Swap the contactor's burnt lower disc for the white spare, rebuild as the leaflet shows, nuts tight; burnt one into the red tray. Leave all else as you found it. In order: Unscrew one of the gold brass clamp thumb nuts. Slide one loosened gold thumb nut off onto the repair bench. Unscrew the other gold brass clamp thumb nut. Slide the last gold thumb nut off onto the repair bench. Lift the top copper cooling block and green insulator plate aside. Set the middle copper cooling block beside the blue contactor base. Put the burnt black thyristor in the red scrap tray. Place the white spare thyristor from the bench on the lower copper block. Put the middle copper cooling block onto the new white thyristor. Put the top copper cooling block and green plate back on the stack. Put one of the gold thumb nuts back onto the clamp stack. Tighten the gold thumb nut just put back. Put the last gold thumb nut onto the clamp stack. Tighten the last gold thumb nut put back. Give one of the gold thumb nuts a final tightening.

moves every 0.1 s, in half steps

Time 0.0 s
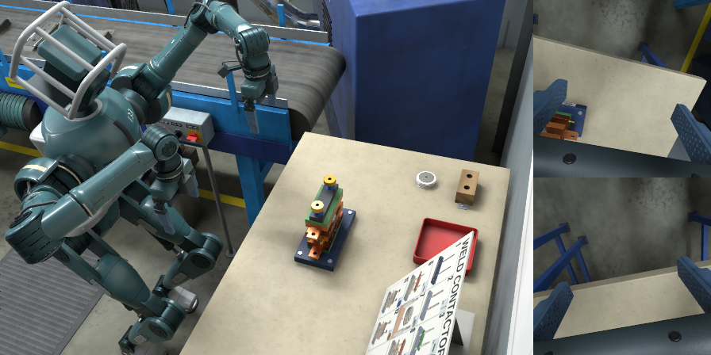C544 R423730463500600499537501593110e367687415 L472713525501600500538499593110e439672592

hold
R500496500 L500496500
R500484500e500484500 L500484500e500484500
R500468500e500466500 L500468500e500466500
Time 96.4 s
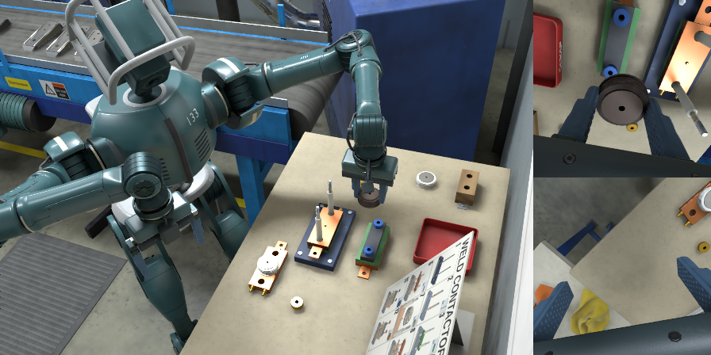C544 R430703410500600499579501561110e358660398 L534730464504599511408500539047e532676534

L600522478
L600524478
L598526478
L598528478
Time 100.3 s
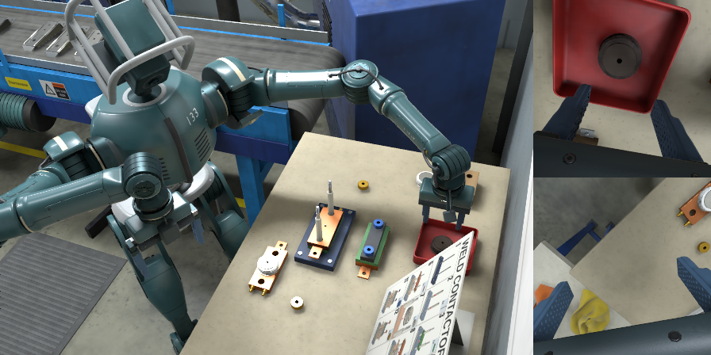C544 R431703410500600499579501561110e358660398 L575753464505599510408501539064e534688524

L502488594
L502494596
L504498598
L502500600
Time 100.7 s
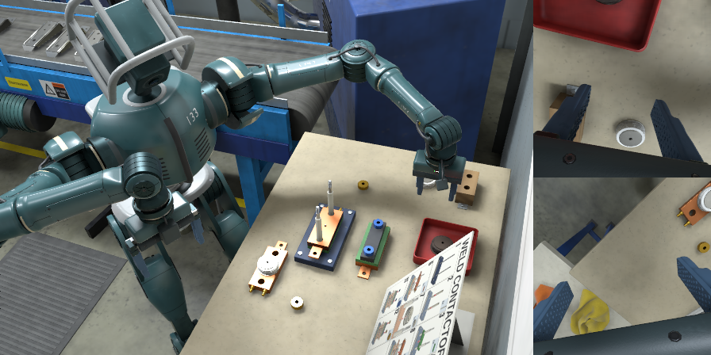C544 R430703410500600499579501561110e358660398 L575751485506599509408501539064e534688545

L502504600
L502506594
L503508582500500502500
L503508564
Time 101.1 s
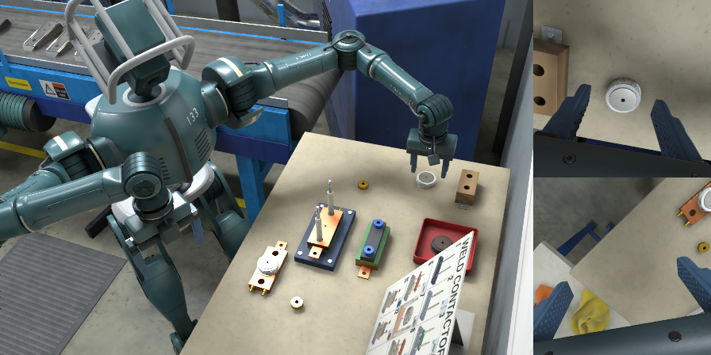C544 R430703410500600499579501561110e358660398 L576752506505599509408501539064e530692563

L501508544
L502510524
L500516510
L500516502
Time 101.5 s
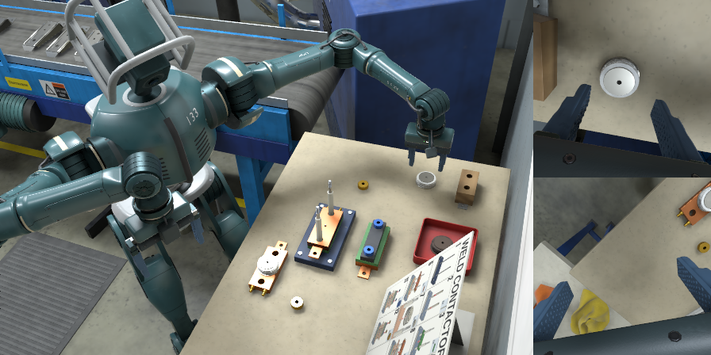C544 R430703410500600499579501561110e358660398 L576755512505599509408501539064e528693568

hold
hold
hold
L504510500502500500500
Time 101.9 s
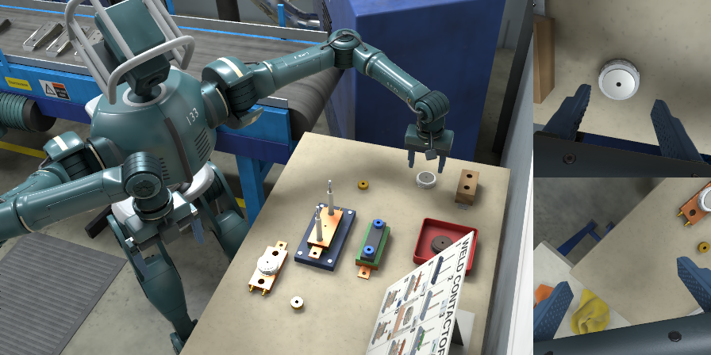C544 R430703410500600499579501561110e358660398 L576756512505599510408501539064e528693567

L508522498
L506538498
L502546500
L502540502
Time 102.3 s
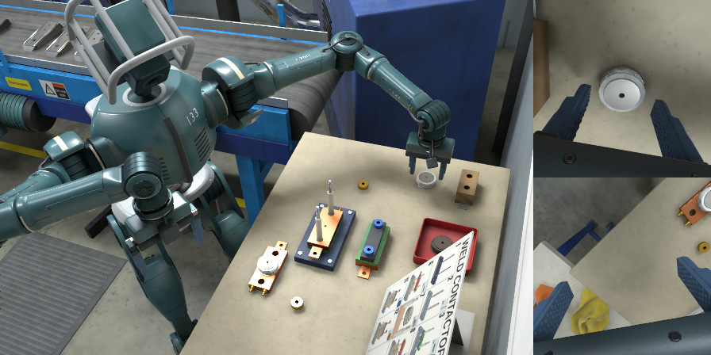C544 R431703410500600499579501561110e358660398 L577763512505599511408500539064e529694565

L502528500
L500514500
hold
hold
